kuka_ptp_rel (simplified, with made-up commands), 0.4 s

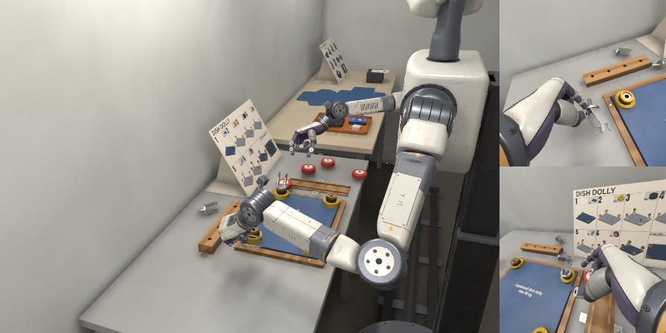R joints 3 60 -21 112 76 -34 34, 488 -229 165, 0 70 -72, 100 0 -1, 29, tips 15 16 125, 15 77 125, 6 44 74, -10 40 66, -22 39 60. L joints 7 44 -11 104 54 -60 28, 520 284 113, -6 -43 -90, -100 -5 9, 0, tips 14 -39 124, 16 -53 125, 7 -45 63, -10 -42 56, -22 -42 51. Torso joints 798. Base. Camera 88 1218 847, 35 -83 -44, -93 -37 -4

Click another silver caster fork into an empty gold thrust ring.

R: PTP_REL {A1 -0.04, A2 0.02, A3 0.02, A4 0.08, A5 -0.10, A6 0.02, A7 0.10}
R: GRIP(29.8)
L: PTP_REL {A1 12.69, A2 -12.14, A3 -18.20, A4 6.66, A5 -24.95, A6 -23.03, A7 14.84}
